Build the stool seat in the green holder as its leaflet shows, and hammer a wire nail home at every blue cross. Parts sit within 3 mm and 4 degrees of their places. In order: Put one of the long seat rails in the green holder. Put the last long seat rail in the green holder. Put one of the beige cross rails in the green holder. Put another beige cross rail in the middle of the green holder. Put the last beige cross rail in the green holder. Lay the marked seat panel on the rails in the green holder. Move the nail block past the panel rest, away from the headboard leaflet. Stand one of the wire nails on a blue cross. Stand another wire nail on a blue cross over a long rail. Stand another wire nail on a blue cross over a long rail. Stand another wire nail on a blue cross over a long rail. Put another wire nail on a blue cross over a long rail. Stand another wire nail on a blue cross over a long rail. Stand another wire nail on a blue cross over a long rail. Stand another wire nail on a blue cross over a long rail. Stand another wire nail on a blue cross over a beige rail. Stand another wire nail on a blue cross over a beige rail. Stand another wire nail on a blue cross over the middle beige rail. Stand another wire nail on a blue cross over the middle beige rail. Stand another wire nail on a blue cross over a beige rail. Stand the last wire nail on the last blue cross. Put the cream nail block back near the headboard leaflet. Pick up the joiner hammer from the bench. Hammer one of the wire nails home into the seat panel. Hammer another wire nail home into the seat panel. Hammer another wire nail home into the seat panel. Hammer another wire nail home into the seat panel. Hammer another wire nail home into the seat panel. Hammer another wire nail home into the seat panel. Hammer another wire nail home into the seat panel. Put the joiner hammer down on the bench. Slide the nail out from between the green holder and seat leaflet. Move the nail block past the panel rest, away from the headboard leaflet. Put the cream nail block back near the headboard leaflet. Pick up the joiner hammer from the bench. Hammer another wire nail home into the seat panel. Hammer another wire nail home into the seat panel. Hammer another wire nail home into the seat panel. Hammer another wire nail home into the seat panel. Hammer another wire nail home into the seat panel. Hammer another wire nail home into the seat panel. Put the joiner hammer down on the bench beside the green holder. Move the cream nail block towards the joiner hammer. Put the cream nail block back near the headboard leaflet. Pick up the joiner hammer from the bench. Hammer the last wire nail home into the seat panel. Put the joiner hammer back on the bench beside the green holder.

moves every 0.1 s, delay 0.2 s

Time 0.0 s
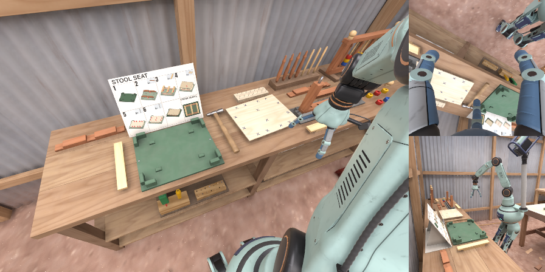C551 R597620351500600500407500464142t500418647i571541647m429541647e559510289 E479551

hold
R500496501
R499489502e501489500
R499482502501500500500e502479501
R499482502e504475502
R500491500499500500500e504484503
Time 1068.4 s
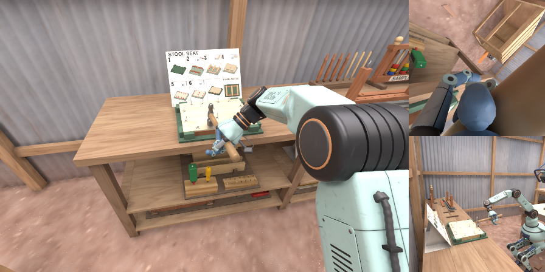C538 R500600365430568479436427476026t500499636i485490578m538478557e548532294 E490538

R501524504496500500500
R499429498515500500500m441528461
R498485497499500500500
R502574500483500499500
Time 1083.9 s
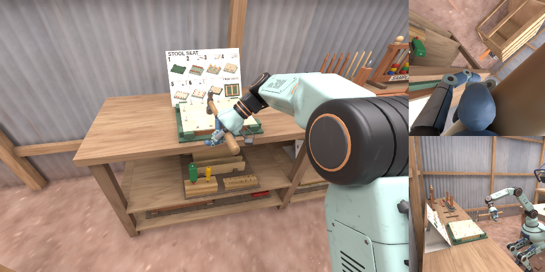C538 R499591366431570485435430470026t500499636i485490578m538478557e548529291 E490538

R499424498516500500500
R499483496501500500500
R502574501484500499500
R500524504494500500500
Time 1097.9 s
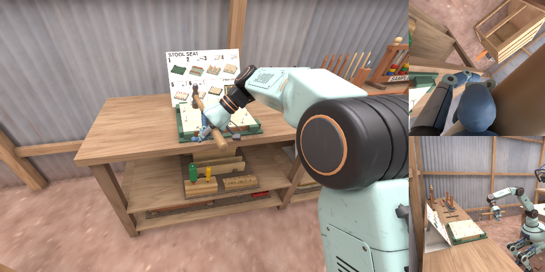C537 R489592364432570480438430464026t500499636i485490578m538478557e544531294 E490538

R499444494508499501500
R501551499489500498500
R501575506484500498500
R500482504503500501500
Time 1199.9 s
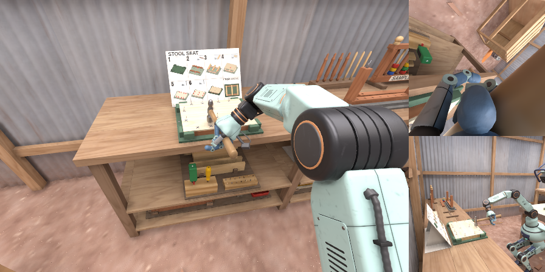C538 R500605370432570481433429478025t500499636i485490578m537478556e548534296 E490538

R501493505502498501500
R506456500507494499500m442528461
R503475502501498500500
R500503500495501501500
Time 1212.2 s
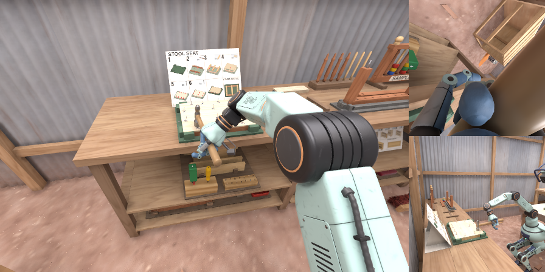C538 R488611367433570474434428477025t500499636i485490578m537478560e543538299 E490538

R492555501482505501500
R508434506521493500500
R506447499510494499500
R494553494478506500500m443527463
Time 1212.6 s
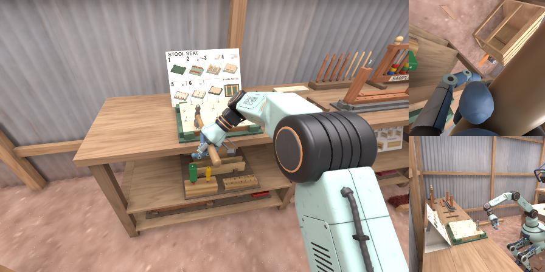C538 R489609367434571476434429475025t500499636i485490578m537478557e543538299 E490538

R489581499473508501500
R500494505502498501500
R507456500508494499500
R504474501502498500500
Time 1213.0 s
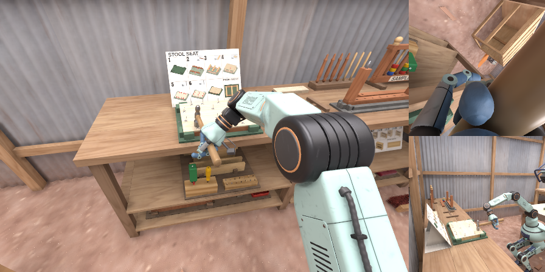C538 R488610367433570475434428478025t500499636i485490578m537478559e543540301 E490538

R500504500496501500500
R498511500496502500500
R499505499498501501500
hold
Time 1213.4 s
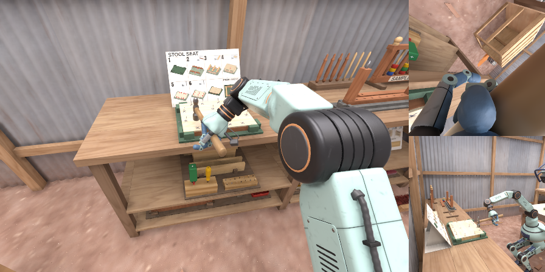C538 R489602368435571475434430471025t500499636i486490578m537479557e543538300 E490538

R500499501501500500500
R500498500
hold
hold
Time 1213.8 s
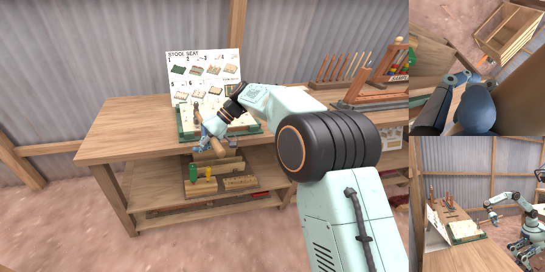C538 R489604368434570472435428475025t500499636i486490578m537478557e543540301 E490538

Rm443528463
hold
R500498500503500500500
hold
R501499500503500499500
hold
Ri529524442
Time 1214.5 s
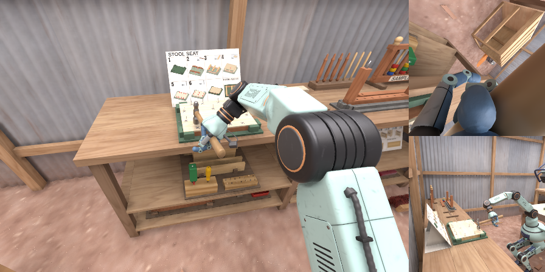C538 R489604368434570472435428475025t500499636i486490578m537478557e543540301 E490538

R500496500
R500490500e500494500
R500482499e500488499
R501475499503500500500e500483497
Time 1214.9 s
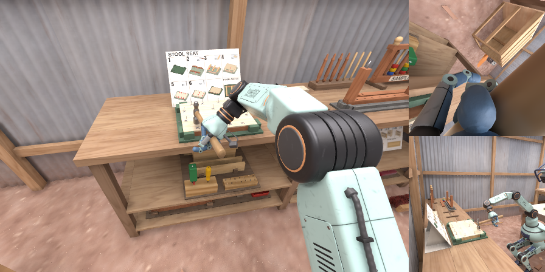C538 R489604368434570473434429475025t500499636i485490578m537478557e543540301 E490538

R501477499e500483498
R500482500e501485499
R500485501e500486500
R500483500e500485500
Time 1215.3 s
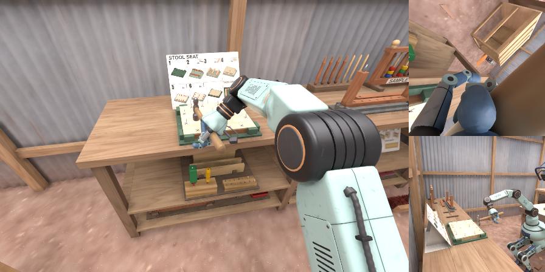C538 R489600369434570473434429474025t500499636i485490578m537478557e543540302 E490538

R501484500e500485500
R500485501e500485500
R500485501e500485501
R500487501e500486501
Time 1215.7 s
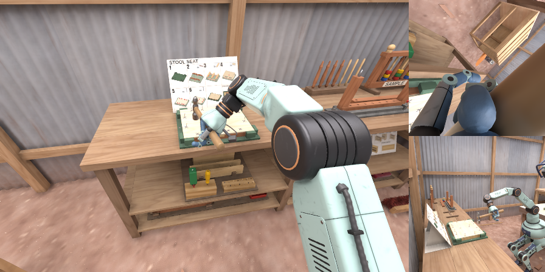C538 R488600371434570472435429474025t500499636i485490578m537478557e542542304 E490538

Ri530523442e500488501
hold
R500500500e500496501
Re500497500
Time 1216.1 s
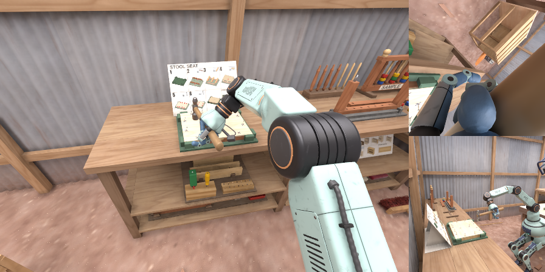C538 R488602374434570472435429474025t500499636i485490578m537478557e542543306 E490538

hold
R501497500
R501490500
R501481500
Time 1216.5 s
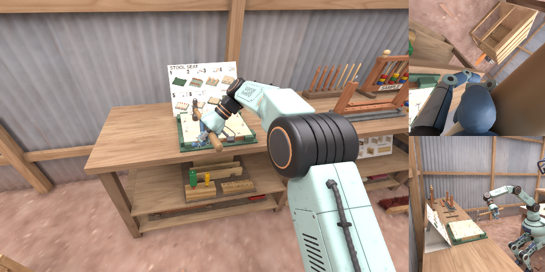C538 R488604374434570473435429474025t500499636i485490578m537479557e542544307 E490538

R500470500
R500463500
R500461500
R500463500
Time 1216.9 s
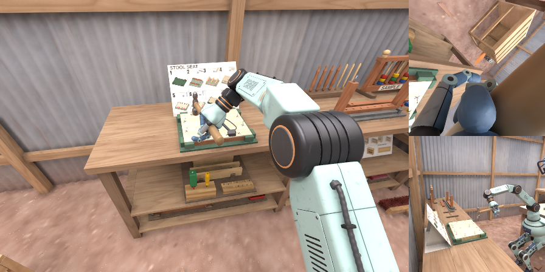C538 R488594374434570473434429475025t500499636i485490578m537479557e542543305 E490538

R500470501
R500478501
R500488500
R500495500
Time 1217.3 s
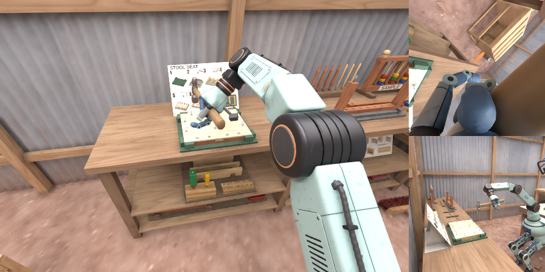C538 R488580374435571473434429474025t500499636i485490578m537479557e542542305 E490538

hold
Rm443529463
hold
R501498500 B502498500
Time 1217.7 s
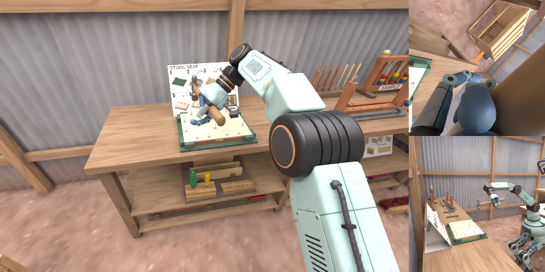C538 R488579374434570473434429474025t500499636i485490578m537479557e542543305 E490538

B504496500
B507493500
B510489500
B513486500
B516483500
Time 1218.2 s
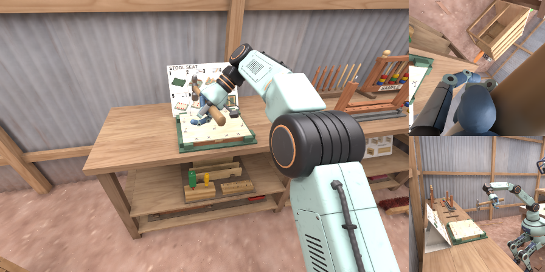C538 R488579374434570473434429474025t500499636i485490578m537478557e542543305 E490538

B519480500
B521478500
B524475501
B526473501
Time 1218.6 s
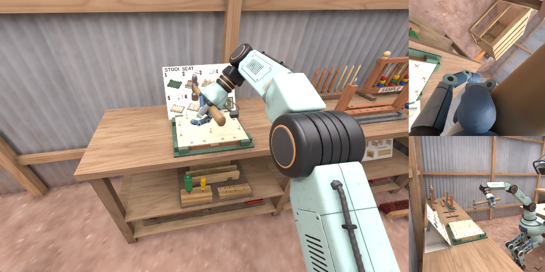C538 R488579374434570473434429474025t500499636i485490578m537478557e543543305 E490538

B528471500
B529469500
B531467500
B533465500
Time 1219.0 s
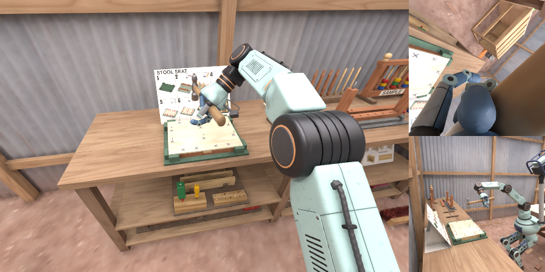C538 R488579374434570473434429474025t500499636i485490578m537478557e542543305 E490538

B535464500
R500499501 B536463501
B536462501
B536461500
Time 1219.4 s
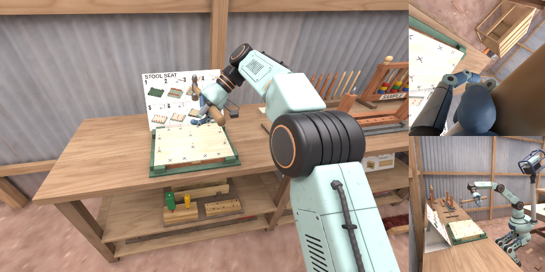C538 R488579374434570473434429474025t500499636i485490578m537478557e542543305 E490538

B537461500
B538461501
B537461501
B536462500
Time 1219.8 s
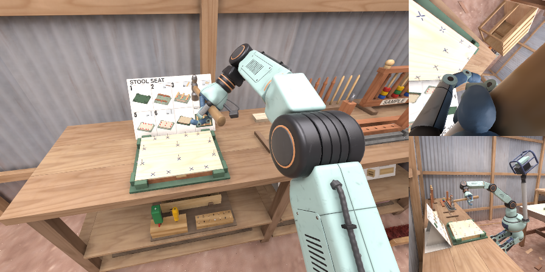C538 R488579374434570473435429474025t500499636i485490578m537478557e542543306 E490538

B535462500
B535463500
B534465500
B533466500
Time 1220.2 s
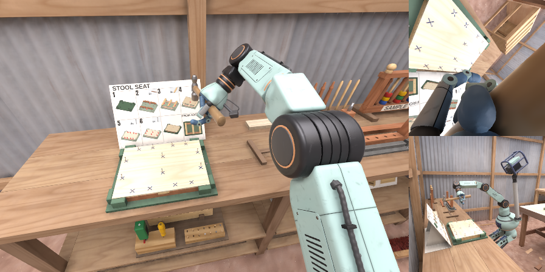C538 R488579374434570473435429474025t500499636i485490578m537478557e542543305 E490538

B531468501
B529470501
B527472500
B524474500
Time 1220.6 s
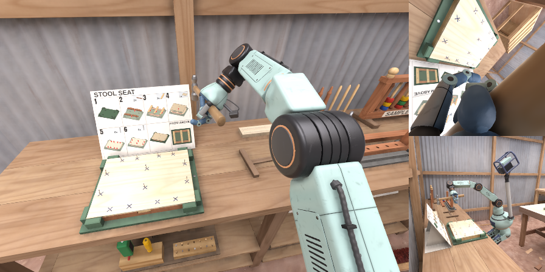C538 R488579374434570473435429475025t500499636i485490578m537478557e542543305 E490538

B522476500
B520479500
B517482500
B514485501
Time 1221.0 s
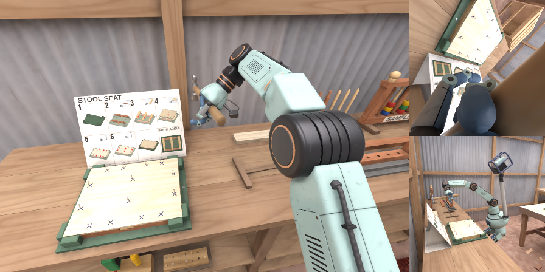C538 R488579374434570473435429475025t500499636i485490578m537478557e543543306 E490538

B511488500
B508491500
B506494500
hold
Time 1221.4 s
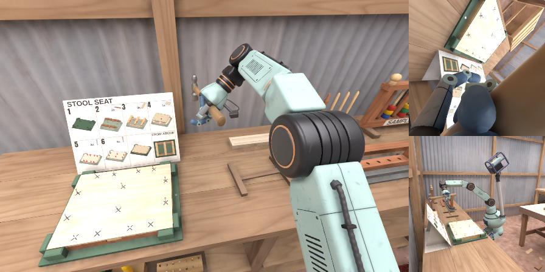C538 R488579374434570473435429474025t500499636i485490578m537478557e542543305 E490538

hold
hold
hold
Rm444529463
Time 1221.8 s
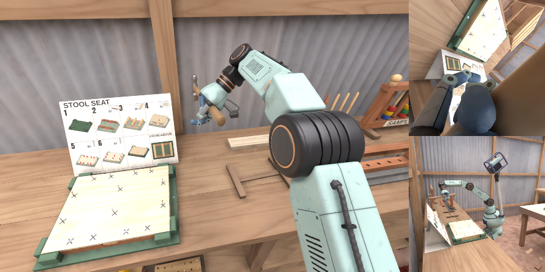C538 R488579374434570473435429474025t500499636i485490578m537478557e542543305 E490538

hold
hold
R500491500
R500484500
R501478500
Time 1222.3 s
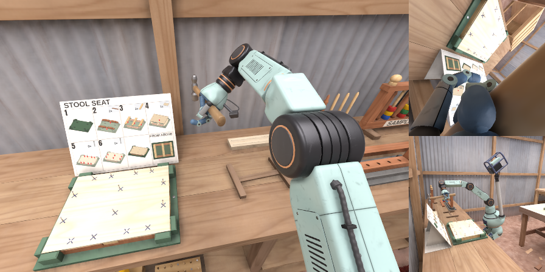C538 R488579374434570473435429474025t500499636i485490578m537478557e542543305 E490538

R501475500
R500477500
R500484501
R500491501
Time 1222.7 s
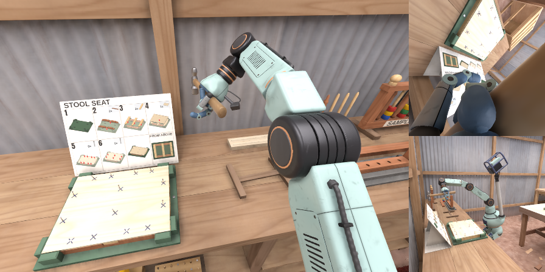C538 R488570374434570473434429474025t500499636i485490578m537478557e542544307 E490538

hold
hold
hold
hold
hold
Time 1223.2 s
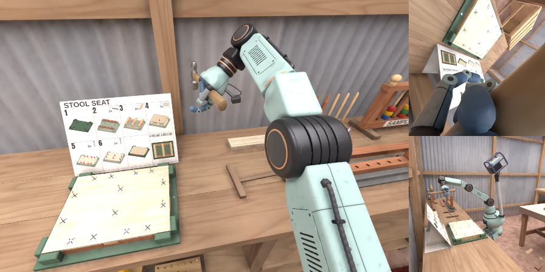C538 R488566374434570473434429474025t500499636i485490578m537478557e542547308 E490538

R498501497503498499500
R494509490503492499500i529524442
R488518478503485498500
R484526467503478497500
R484530455502472497500
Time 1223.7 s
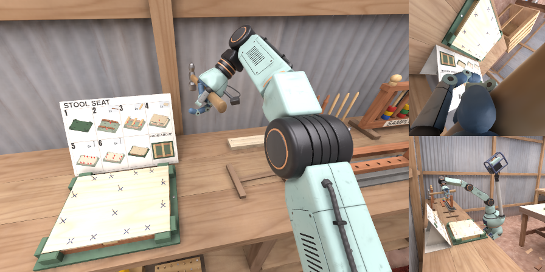C538 R487568372436571470436429470025t500499636i485490578m537478556e541546308 E490538

R486532447501469498500
R491528445501469499500
R496522450500472501500
R499516460499478501500
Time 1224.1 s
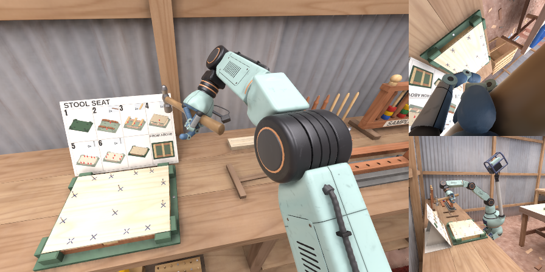C538 R481580355451572451447431451025t500499636i485490578m537478556e534540301 E490538

R501509475500486501500i530524442
R501502489501493501500
R501499498
hold
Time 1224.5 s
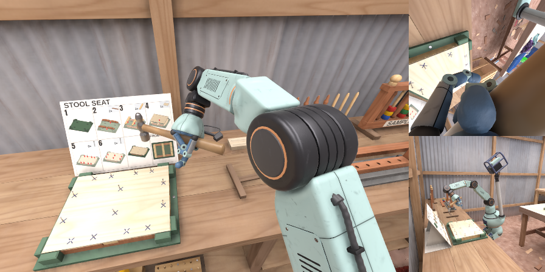C538 R480590334474570434470429436025t500499636i485490578m537478556e531535296 E490538

Ri530523442m443529463
R500499500
R500506500502500503500
R500515500
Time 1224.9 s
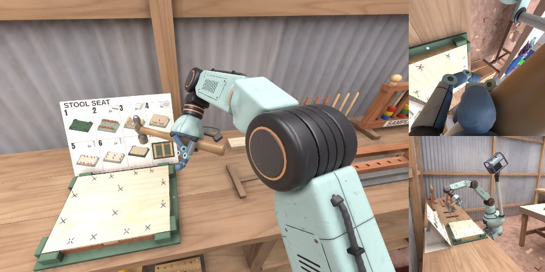C538 R480590333475570433471429436025t500499636i485490578m537478556e530536296 E490538

R500525500501501502500
R500533500
R500536501
R500535501502500502500
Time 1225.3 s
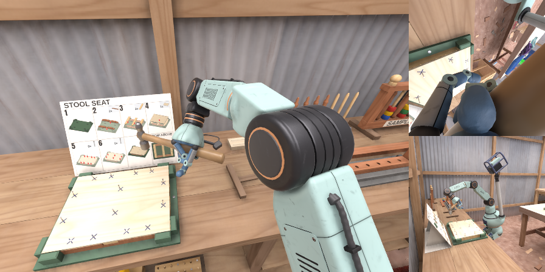C538 R480599333474569433472428437025t500499636i485490578m537478556e530536297 E490538

R500529500
R501520500
R501510500
hold
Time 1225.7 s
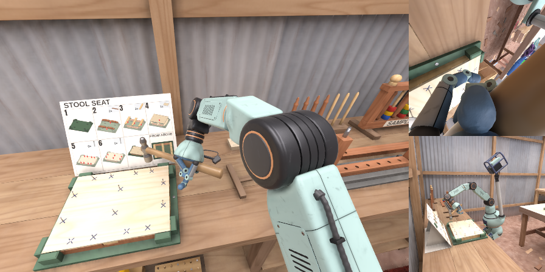C538 R480613333474569432472427437025t500499636i485490578m537478556e529540300 E490538

hold
hold
R500499501502500502500
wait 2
R500498500502500502500
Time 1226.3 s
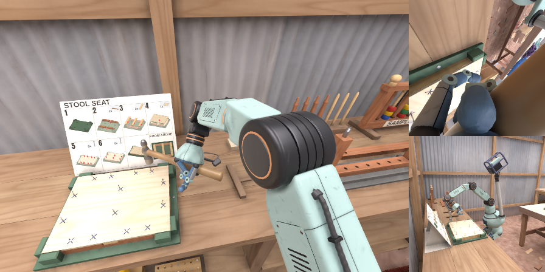C538 R480615333473569433472428437025t500499636i485490578m537478556e529541301 E490538

hold
E513497
E541493
E575488
E602484
R500499500502500502500 E615481
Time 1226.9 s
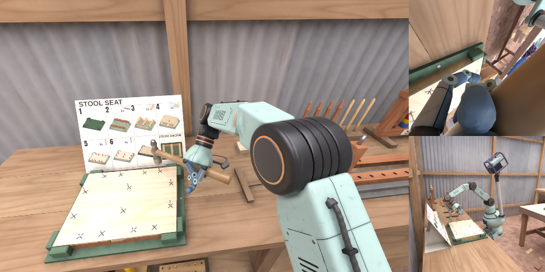C537 R490615334467569436467428440025t500499636i485490578m537478556e536541297 E495537

E610482
E587486
E553491
Rm443528463
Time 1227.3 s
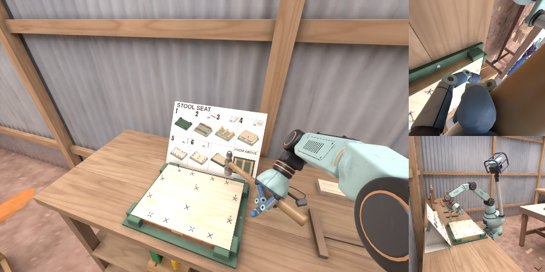C533 R534617329443569455446427458025t500499636i485490578m537478556e560543276 E519533

hold
Ri530523443
hold
hold
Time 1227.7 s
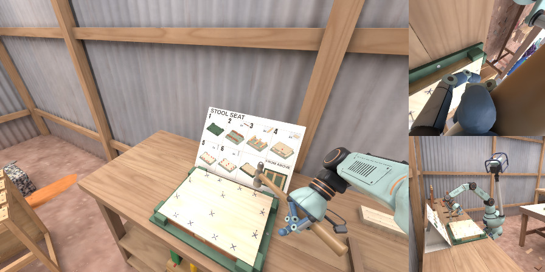C531 R551618320436569466439427469025t500499636i485490578m537478556e568543264 E530531

Rm442529462
R501499501
R501502502m443529463
R501505504i530523442m443528463
R500507504
R500506502
R500503501
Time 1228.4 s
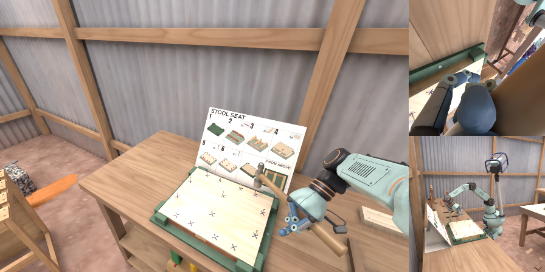C531 R552619321436569466439427469025t500499636i485490578m537478556e568544265 E530531

hold
hold
hold
hold
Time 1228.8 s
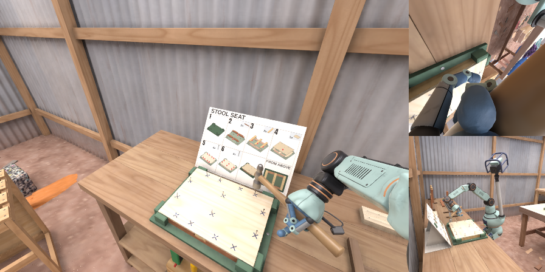C531 R551621322436569466439427469025t500499636i485490578m537478556e569546266 E530531

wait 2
R502455502513501498500
R502429502519501497500
R497496495504500501500
R493585493484499507500
R498543501492500504500
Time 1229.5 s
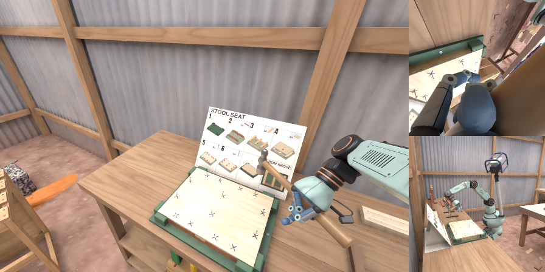C531 R552605323437574476437434460025t500499636i485490578m537478556e566536258 E530531

R505435506516501496500
R502449499512501496500
R495554493490499503500
R497565500
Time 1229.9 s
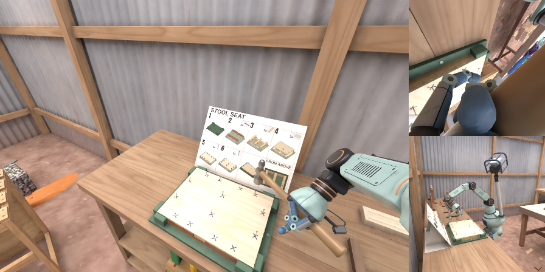C531 R551611322435571473439430463025t500499636i485490578m537478556e567538259 E530531

R504462506509500498500
R504432500515501494500
R497519494497500501500
R495577497485499506500m443529463
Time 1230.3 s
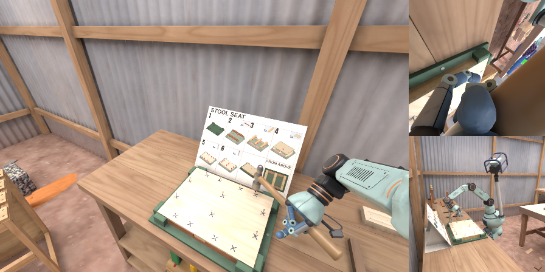C531 R551616321434570471440428465025t500499636i485490578m537479556e567541261 E530531

R502500504501500500500
R506424504517501494500i530523443
R499488496502500499500
R494578494484499505500
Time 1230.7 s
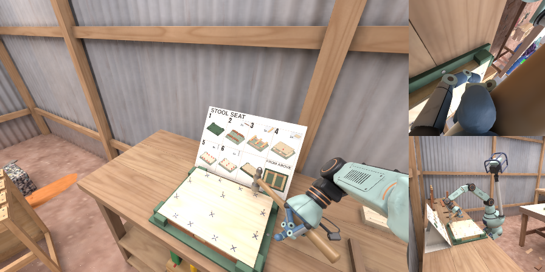C532 R550620321434568469440427466025t500499636i485490578m537479556e568543262 E530531

R499531502494500502500
R506428507517501495500
R500461499506500496500
R494565492485498504500
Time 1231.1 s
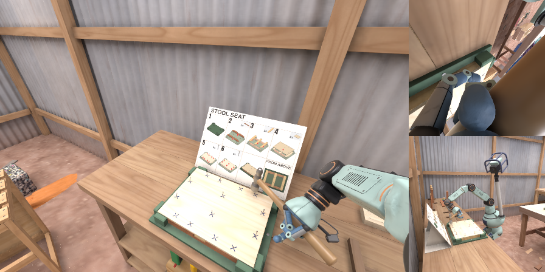C531 R549627321432566466442425469025t500499636i485490577m537478557e569544264 E530531

R497557499487499505500
R505449507511501497500
R503441500
R496531494492499502500
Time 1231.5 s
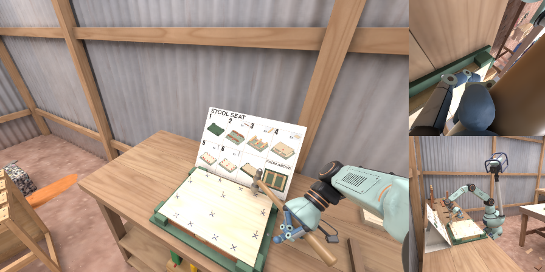C531 R550626320433566468442425468025t500499636i485490578m537479556e569546264 E530531

R495581495482498506500m443528463
R501513504497499501500
R504457503507501495500i530523443
R500473504501501497500
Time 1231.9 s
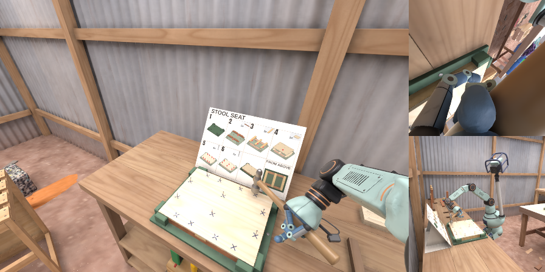C531 R550628321432565466443424469025t500499636i485490578m537479558e569548267 E530531

R500503502497500500500
R500513500496499501500
R500507499
R500503499501500500500
